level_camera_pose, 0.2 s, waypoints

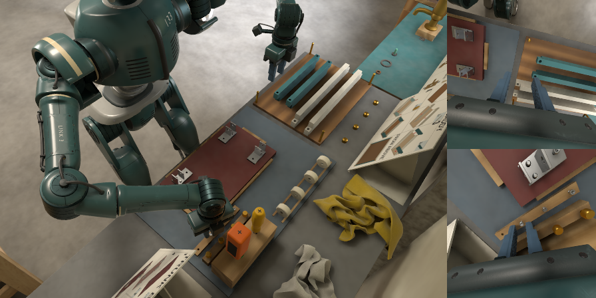R -13 909 381, 0 100 1, 89 0 46, 18. L 189 768 862, -1 100 -1, 65 2 76, 40. Base. Camera 963, 2 81 59, 100 -2 0
R497727345500600501589500546018 L547692466499600499565502576040 B500500500

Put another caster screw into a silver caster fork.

R497727345500600500589500546018
